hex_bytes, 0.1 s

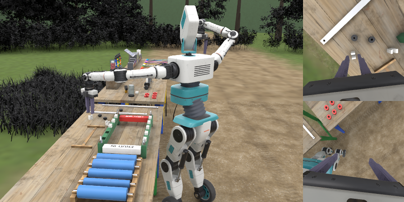R 431 294 2416, 0 100 0, 77 0 64, 128. L -436 660 1865, 0 100 0, 81 0 -59, 34. Base. Camera 721, 0 29 96, 100 -1 0

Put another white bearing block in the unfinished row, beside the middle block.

8008008008008008000008037FD8777FD8007E5BBB800800800
